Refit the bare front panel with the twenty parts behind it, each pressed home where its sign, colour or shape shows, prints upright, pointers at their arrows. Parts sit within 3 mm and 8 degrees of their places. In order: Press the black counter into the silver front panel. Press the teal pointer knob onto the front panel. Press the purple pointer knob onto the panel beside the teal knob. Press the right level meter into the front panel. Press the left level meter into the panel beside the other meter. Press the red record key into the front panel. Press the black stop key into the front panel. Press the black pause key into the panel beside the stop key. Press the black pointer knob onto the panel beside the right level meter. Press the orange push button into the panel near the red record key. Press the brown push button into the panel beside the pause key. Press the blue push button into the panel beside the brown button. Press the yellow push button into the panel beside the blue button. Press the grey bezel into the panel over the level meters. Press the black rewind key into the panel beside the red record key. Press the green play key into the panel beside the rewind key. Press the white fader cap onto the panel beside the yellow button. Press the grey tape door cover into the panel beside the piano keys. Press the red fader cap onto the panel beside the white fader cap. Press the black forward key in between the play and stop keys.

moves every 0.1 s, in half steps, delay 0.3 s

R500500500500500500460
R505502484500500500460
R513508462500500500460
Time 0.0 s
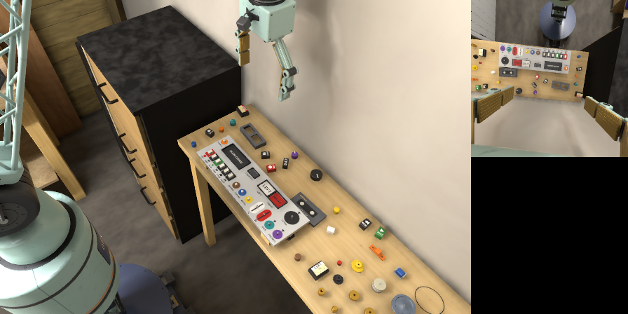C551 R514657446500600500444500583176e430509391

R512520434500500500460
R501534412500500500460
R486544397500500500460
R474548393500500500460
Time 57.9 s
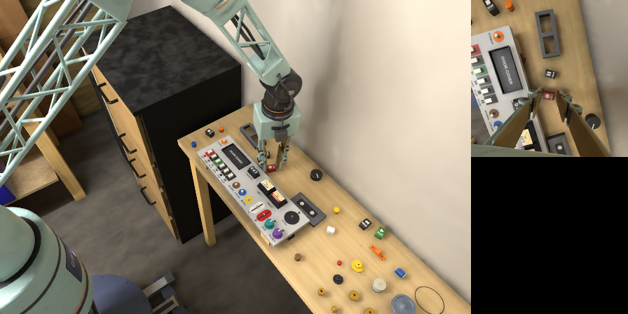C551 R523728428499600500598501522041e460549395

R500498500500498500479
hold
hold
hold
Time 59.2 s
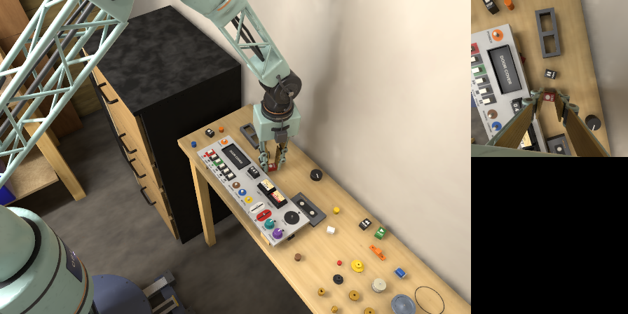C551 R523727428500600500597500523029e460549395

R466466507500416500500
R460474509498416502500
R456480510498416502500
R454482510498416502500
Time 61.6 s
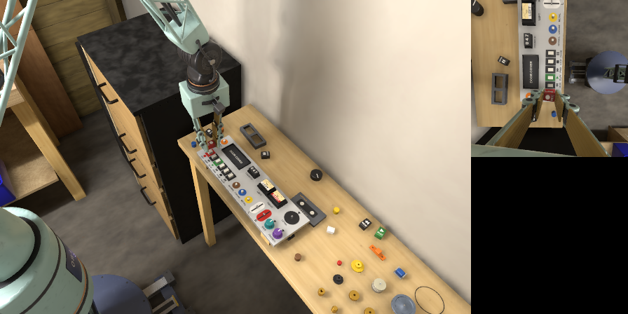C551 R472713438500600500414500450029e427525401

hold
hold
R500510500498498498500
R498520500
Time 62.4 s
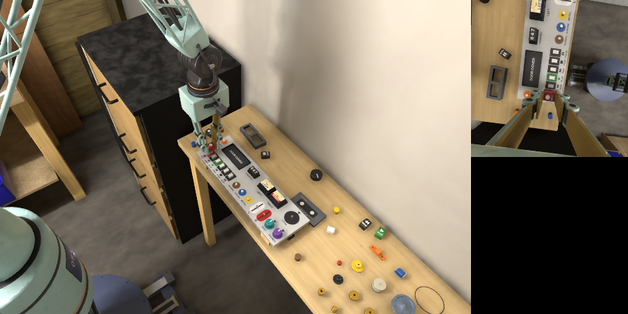C551 R472716438500600500419500442029e429527403

R500510500
R500512500
R502512500
hold
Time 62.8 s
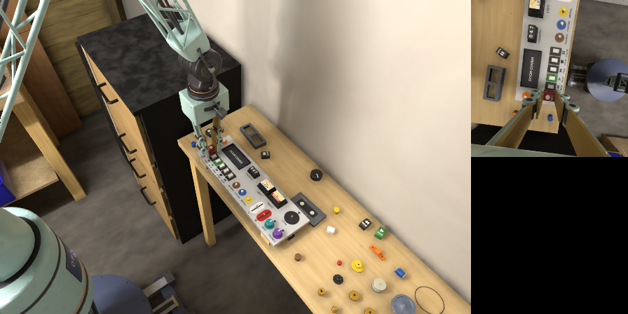C551 R472719438500600500419500442029e430529404

R500502500
R500502500500500498500
R500502500
hold
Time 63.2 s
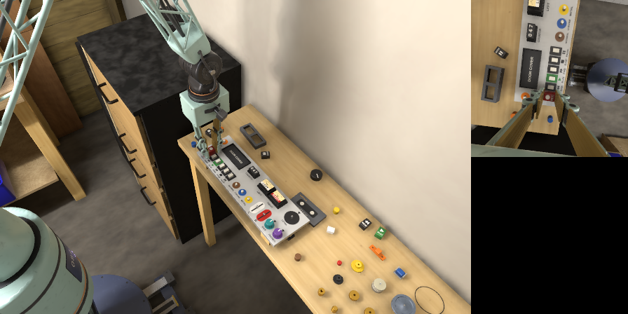C551 R472720438500600500419500442029e431530405

hold
R500508500
R500512500
R500516500
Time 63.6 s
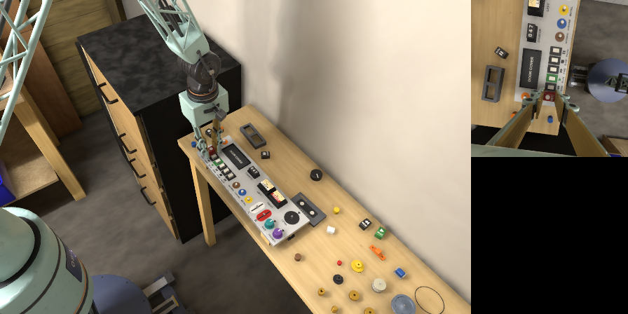C551 R472720438501600500419500442029e431530405

R502520500
R502524500
R502530500
hold
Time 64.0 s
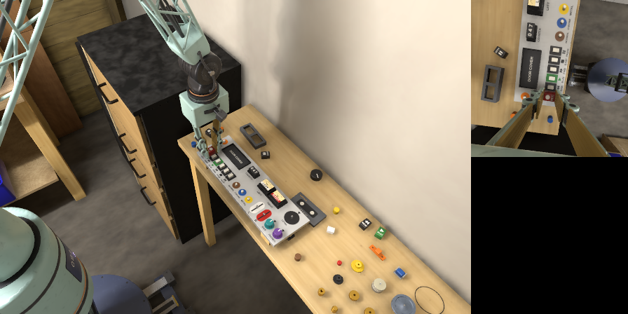C551 R472721438500600500419500442029e432530405

hold
R502516500
R502504500498500500510
R502502500500500500508
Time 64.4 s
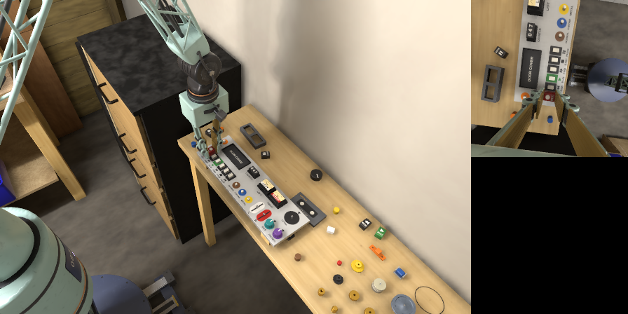C551 R472721438500600500419500442029e432530405

hold
hold
R498494500
R498474500
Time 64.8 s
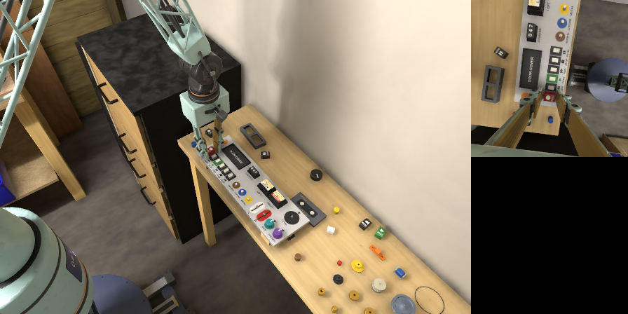C551 R472721438500600500419500442037e432530405

R500454504500506500504
R499454520500530500500
R497472538500558500500
R494488554498572500500
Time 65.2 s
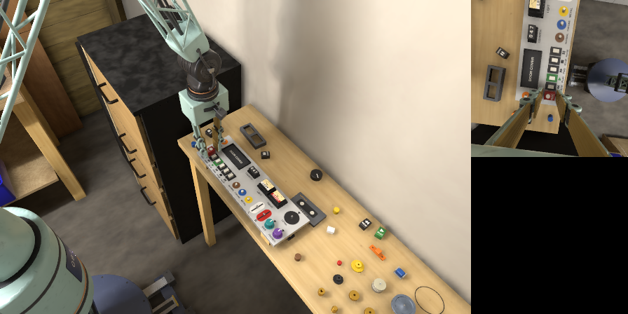C551 R472718438501600500418501442037e430529404

R494492562500574500500
R494496568500572500500
R494502566502572500500
R494504566502570500500
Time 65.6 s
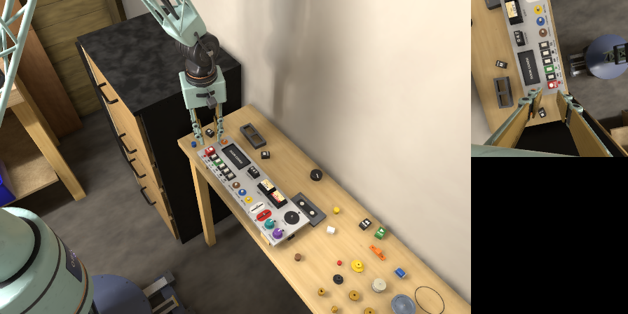C551 R471712447501600499402501481041e425526405

R494506562502568500500
R494510554504564500500
R497514538504552500500
R499512524502540500500
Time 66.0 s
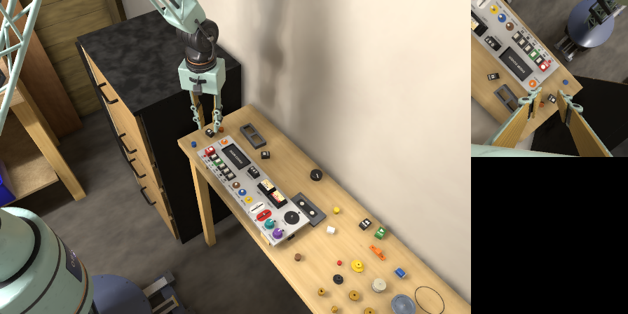C551 R470712461501600498406501533041e423530413

R498508512502524500500
R498506504502510500500
hold
R500500498502500500500
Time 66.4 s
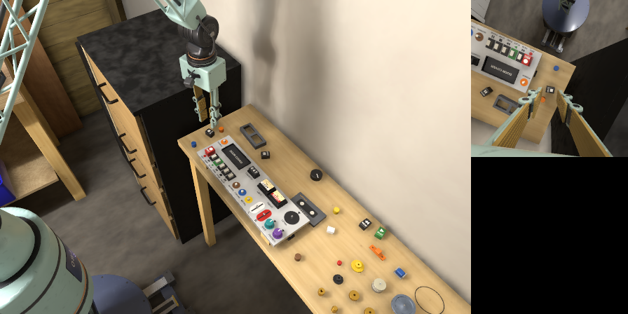C551 R469714468500600498423501564041e423533419

R500500500
R500500500
hold
hold
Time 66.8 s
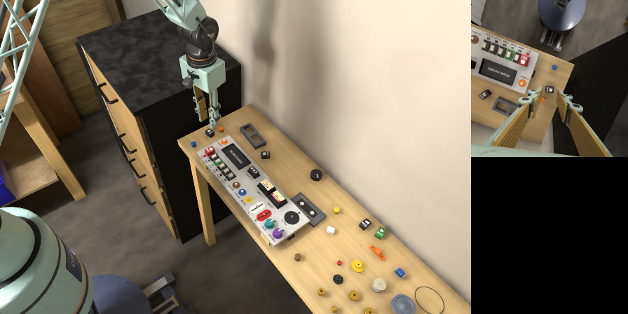C551 R469715468500600499425501566041e423533419

R500514500
R500534500
R500550500500502500500
R500552500
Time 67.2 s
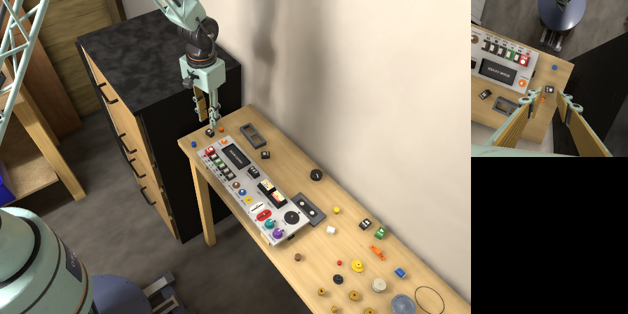C551 R469715469500600500425500566041e423533419

R500544500
R500536500
R500524500
R500518500
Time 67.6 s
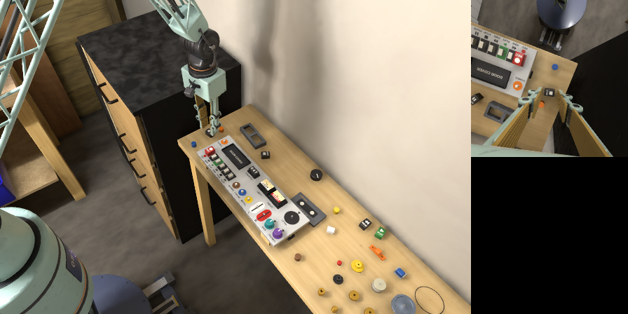C551 R469725469500600499425500567041e427539423

hold
R500502500
R500500500500500498479
hold
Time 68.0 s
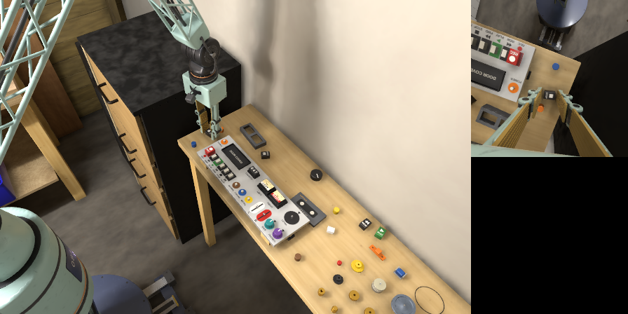C551 R469730468500600499425500567041e430543426

hold
hold
hold
hold
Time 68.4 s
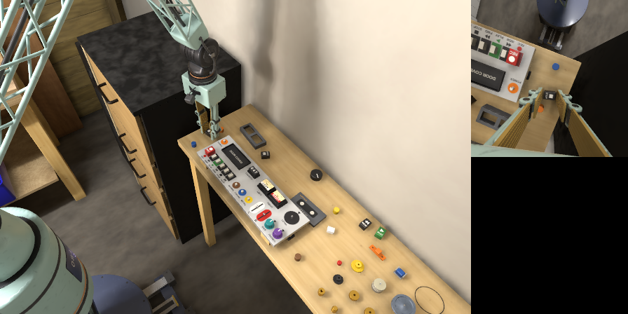C551 R469730468501600499425501566032e429543426

hold
hold
R500476500
R502452498500504500500
R505432482500526502500
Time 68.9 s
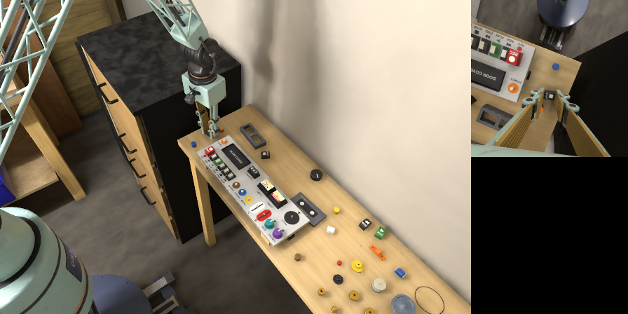C551 R469730468501600499425501567029e429543426

R511432464500552502500
R518442443500570502500
R525456425500578500500
R529472417498578500500
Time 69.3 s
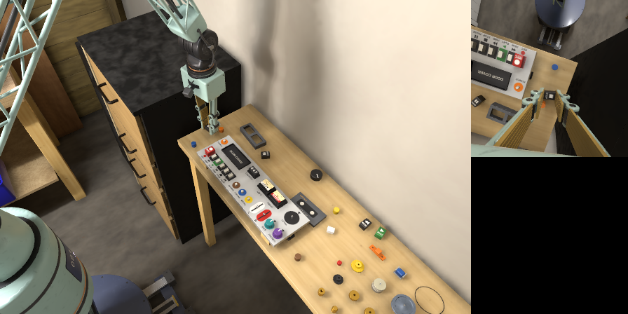C551 R469721467501600500431501572029e426537421

R529480411498578502500
R531488409498580500500
R531494407496580500500
R529500411496578500500
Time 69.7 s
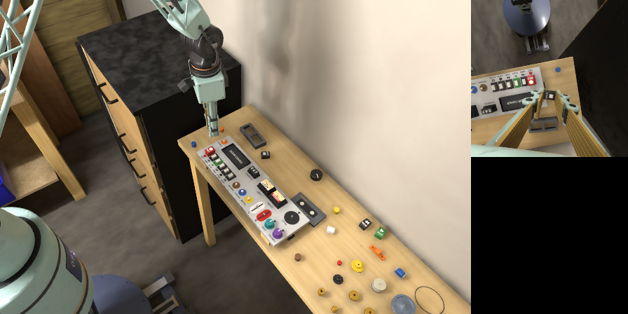C551 R474711453501600501478499598029e426528408

R529504415496576500500
R525510427498570500500
R520514441498562500500
R513518460496550500500
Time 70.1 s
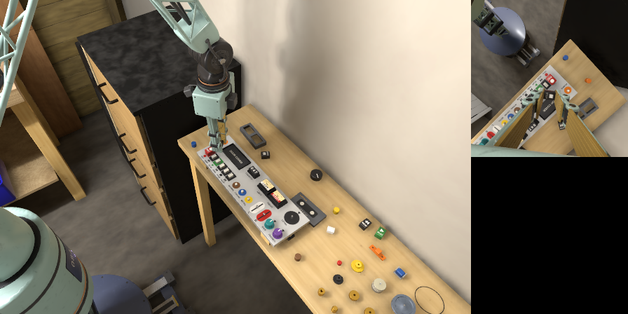C551 R481709434500600501537499593029e430525396

R507516476496536498500
R504512490496522498500
R502508496498510498500
R500504500500504500500
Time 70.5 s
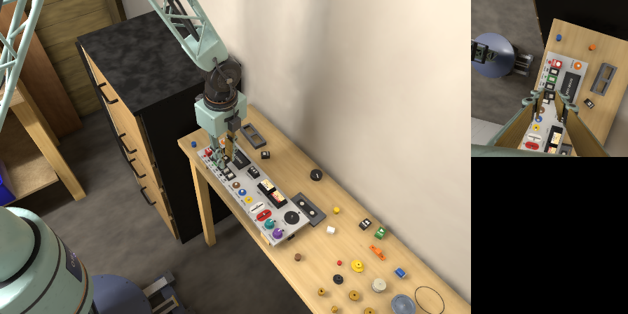C551 R485712421500600501575500566029e435525389

hold
hold
R502510500
R502518498500498502500
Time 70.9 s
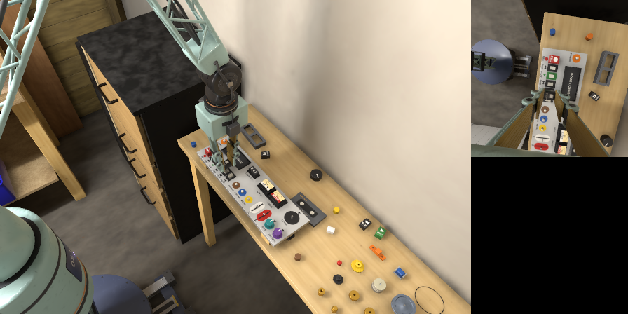C551 R485714419501600500582500558029e436526390

R502520498
R500516500
R500512500
R500510500
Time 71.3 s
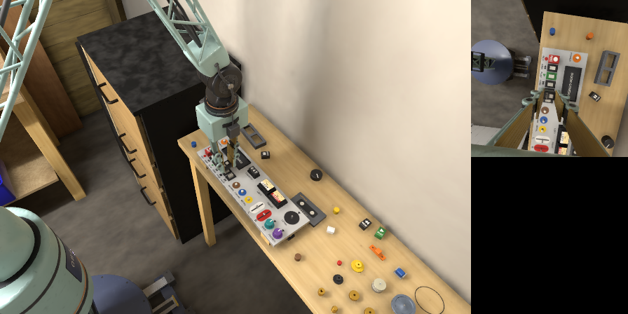C551 R486716419500600500581500558029e438527391

R500510500
R500512500
R500512500
R500510500
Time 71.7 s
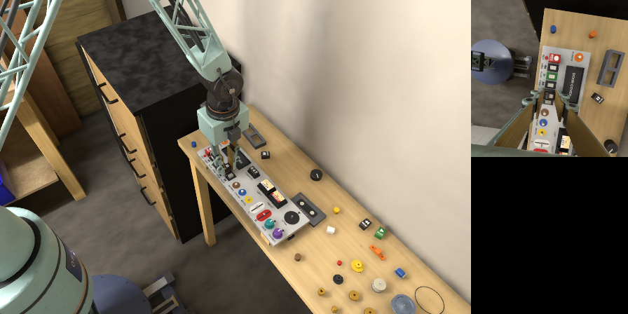C551 R486719419500600500581501558029e440529392

hold
hold
hold
R500506500
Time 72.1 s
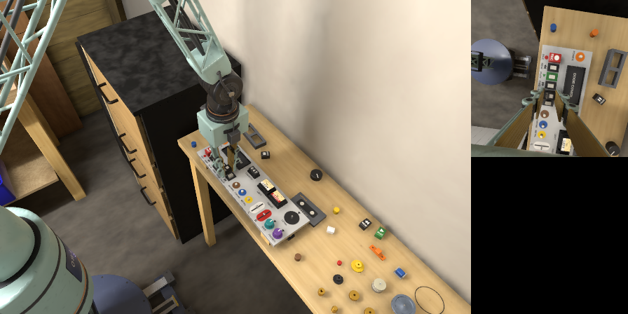C551 R486721419500600500581500558029e441530392

R500512500
R500516500
R500520502
R500524502
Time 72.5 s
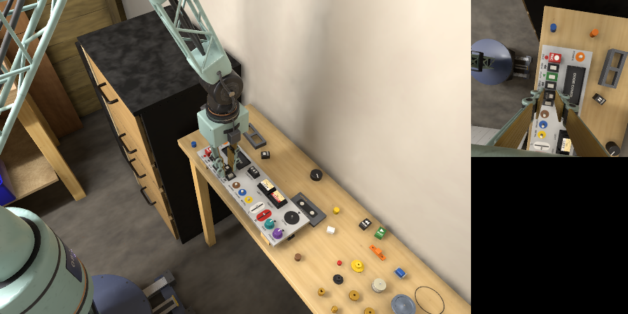C551 R486721419500600500581500558029e441530392

R500528502
R500530500
hold
hold
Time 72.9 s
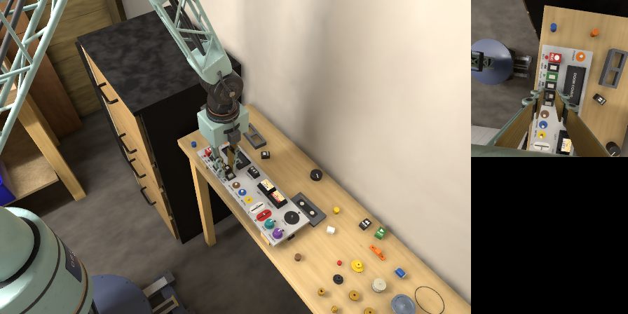C551 R486721419500600500581501558029e441531393

R500516502
R500504502500500500510
R500500502500500500508
hold
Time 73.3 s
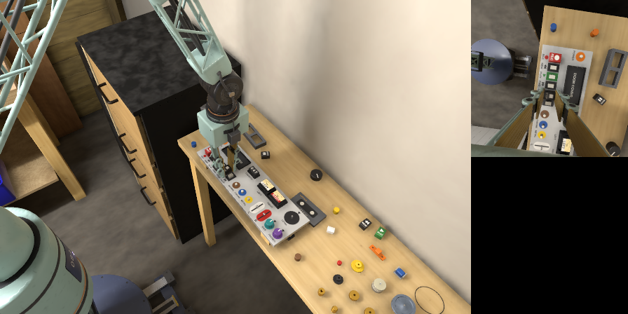C551 R486721419500600499581501558029e441531393

hold
hold
hold
hold
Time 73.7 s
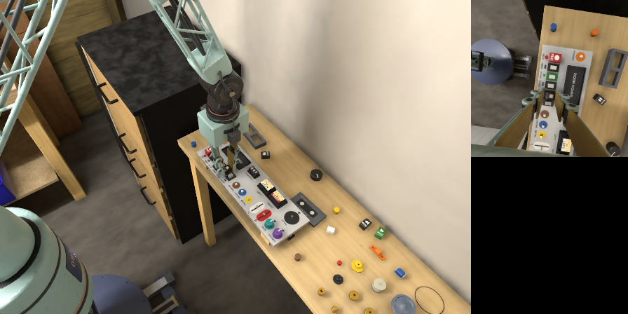C551 R486721419500600499581501558029e441531392

hold
R500496498
R500474500
R506452504500504500504
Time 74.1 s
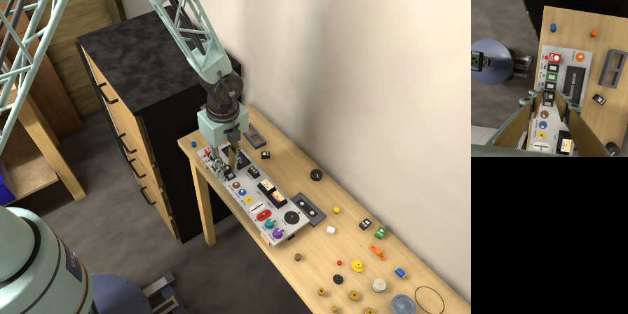C551 R486721419500600499581501558037e441531393

R535448525500518500500
R568462549500534500500
R592482565500542502500
R599494572500542500500
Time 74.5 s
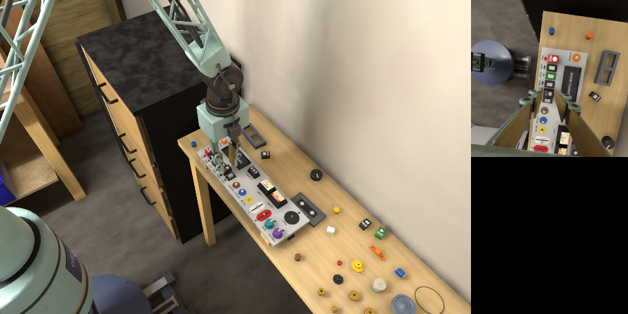C551 R487714420500600500583500556038e438527391

R594506567500538498500
R582512561502532498500
R562516546502528496500
R547520534502524496500
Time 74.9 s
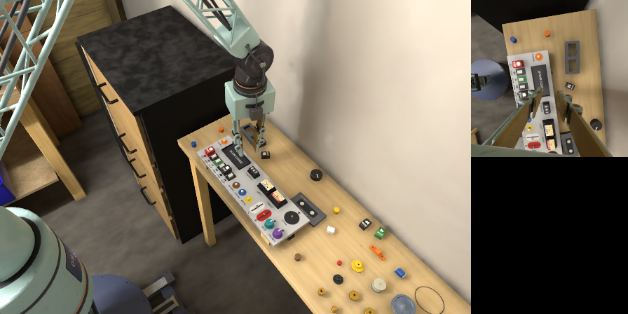C551 R506710433498600499595502530041e442532394

R525518521502514496500
R512514508502508496500
hold
hold
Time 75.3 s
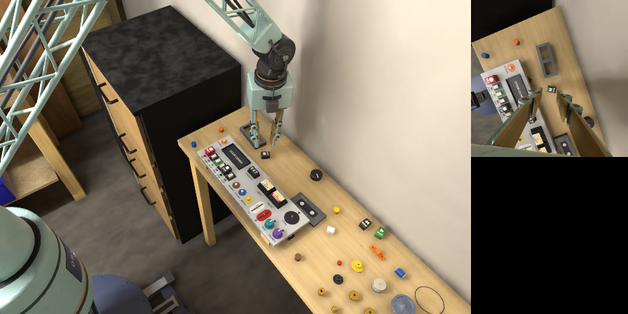C551 R518713442498600499599502511041e450542400

hold
R500522500
R498542500500498500500
R498556500
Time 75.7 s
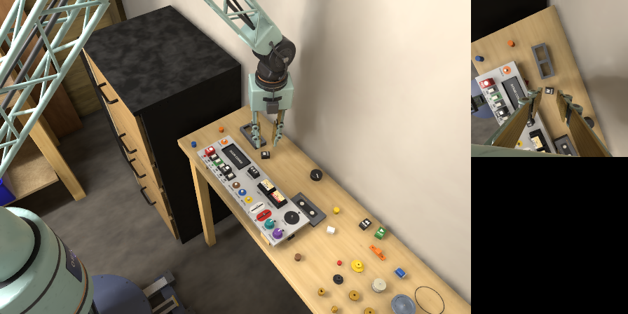C551 R518714443499600499600501509041e451543401

R498552500
R500542500
R502532500
R500520500
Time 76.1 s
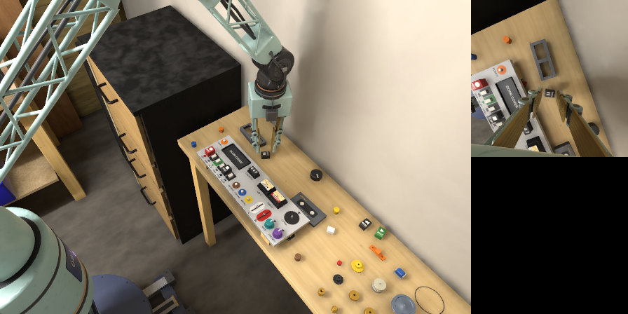C551 R518723443499600499600501510041e454547403

R500512500
R500506500
hold
hold
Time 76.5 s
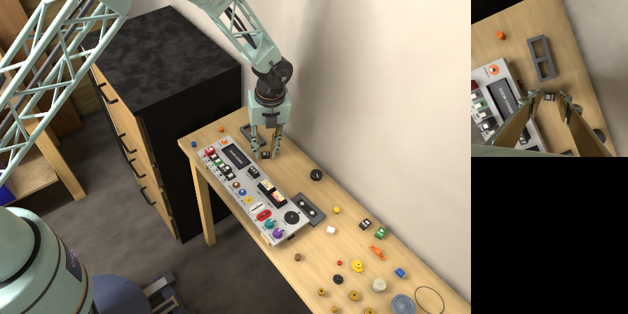C551 R518729443499600499600501509041e457551405

R500500500500500500479
hold
hold
hold
hold
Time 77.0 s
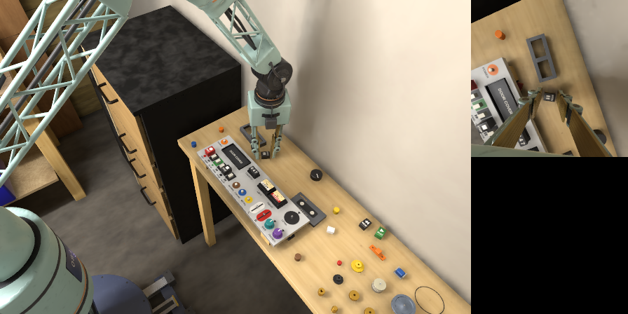C551 R518730443499600500600501510041e457552405

hold
hold
hold
hold
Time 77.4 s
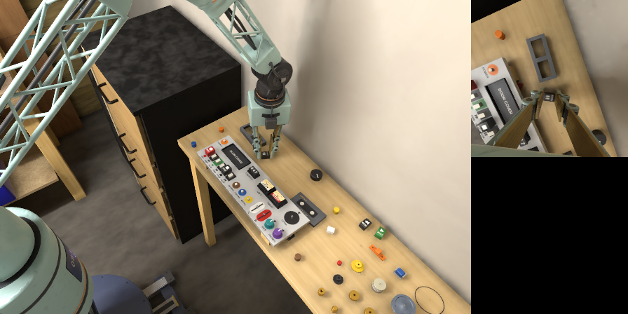C551 R518730443499600499600501510029e457552405

hold
R500474500
R500450500500494500500
R494440496500466500500
R490454490500436500500
R485464485500422500500
R481470481500420502500
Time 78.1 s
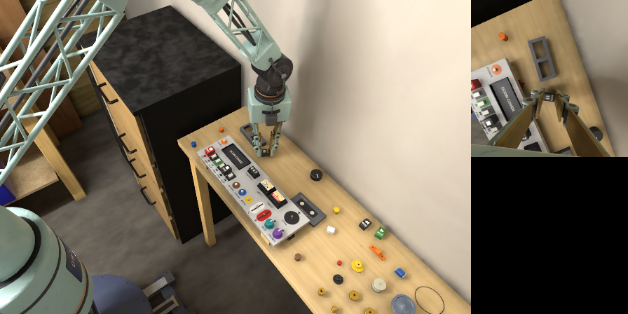C551 R518725443500600500599500511029e455549403

R481478479500420502500
R479482475498422502500
R477486475498420502500
R475486475498420502500
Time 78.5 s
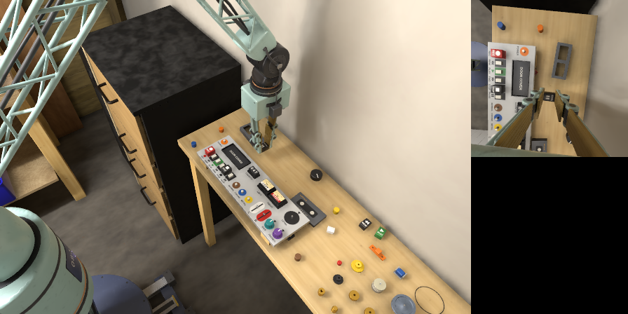C551 R515716440501600500580499560029e450541399

R475488475500420502500
R475490473500420502500
R475492473500422500500
R475494473498422500500
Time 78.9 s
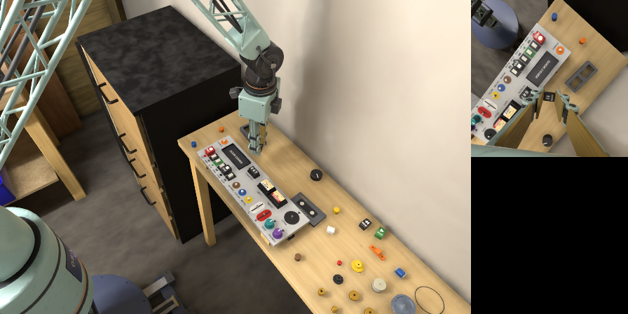C551 R510713435500600500533500594029e446536396

R475494473498420500500
R475496473498420502500
R473498473498420502500
R473500475498420502500
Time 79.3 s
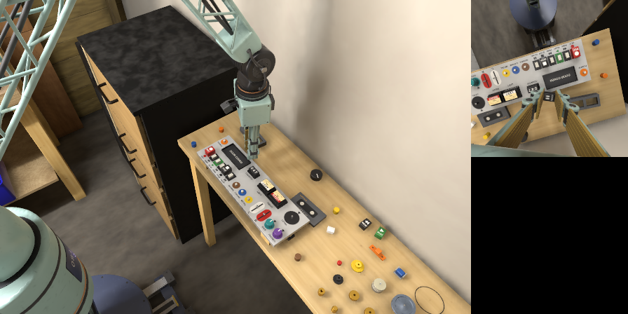C551 R505711429501600501475500597029e443532392

R475498475498420502500
R477500475500422502500
R475502475500422502500
R475504475500422500500
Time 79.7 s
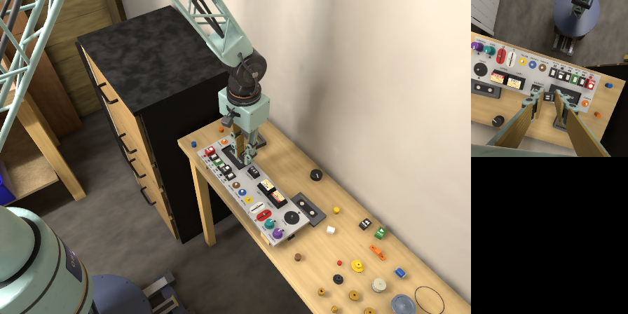C551 R499710423500600500424500565029e440529390

R477506477498420500500
R481508477498422502500
R483508481498426502500
R487508485500436502500
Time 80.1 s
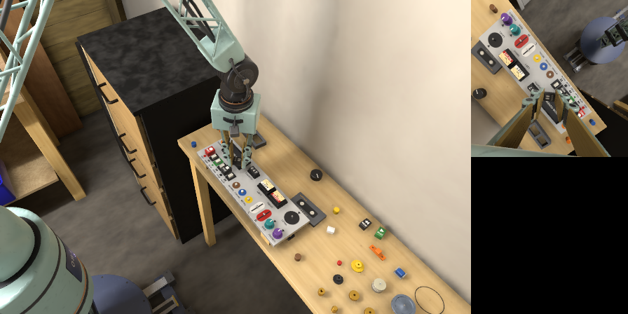C551 R494711418500600500401500512029e439526387

R492508492500450500500
R496508496500462500500
R496506498500478500500
R498504500500490500500
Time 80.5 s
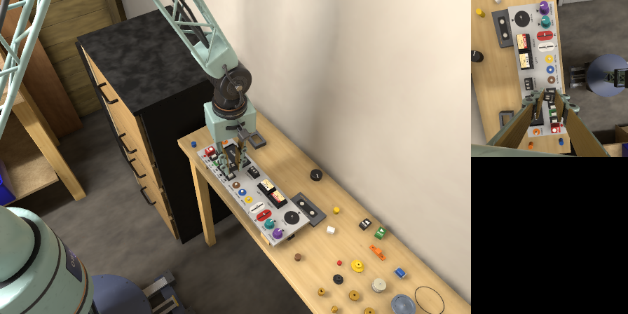C551 R490712414500600500409500459029e438526386

R500502500500496500500
hold
hold
R502508500
